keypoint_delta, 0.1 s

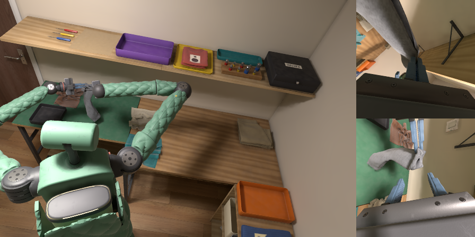R -406 1103 1224, -36 57 74, -26 -82 51, 57. L -499 1136 1277, 88 15 45, -13 -84 53, 4. Base. Camera 1547, 11 73 68, 99 -15 0

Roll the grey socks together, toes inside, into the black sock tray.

R489492486496493508499489503 L498501499502501494500495500 B500500500
